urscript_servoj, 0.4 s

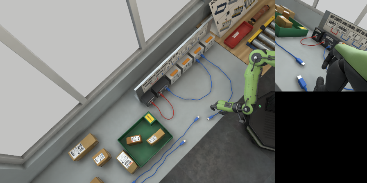R joints -36 58 102 -82 131, 249 -591 82, 10 -29 -95, -16 -95 27, 12, tips 17 28 106, 17 66 107, 6 44 74, -10 40 66. Torso joints 809. Base. Camera 703 -732 1621, -28 -23 -93, -29 94 -15
servoj([-0.6223, 1.0209, 1.7812, -1.4359, 2.2821])
rq_move(222)
set_thumb([0.017, 0.028, 0.106])
set_index([0.017, 0.066, 0.107])
set_middle([0.006, 0.044, 0.074])
set_ring([-0.010, 0.040, 0.066])
set_torso([0.809])
set_base([0.000, 0.000, 0.0000])

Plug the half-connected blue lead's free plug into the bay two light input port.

servoj([-0.6284, 1.0235, 1.7798, -1.4313, 2.2876])
set_thumb([0.017, 0.027, 0.106])
set_base([0.002, 0.000, 0.0191])
